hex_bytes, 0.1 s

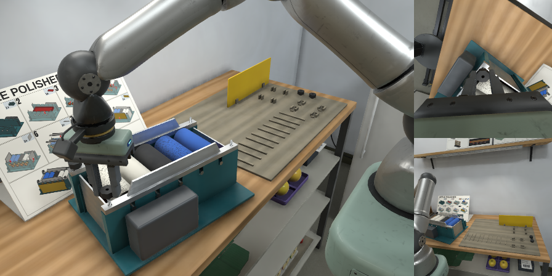R -188 418 507, 0 100 0, -99 0 13, 25. Base. Camera 1408, 0 52 86, 100 0 0

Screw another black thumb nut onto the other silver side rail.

80680D827800800800DCE800800800
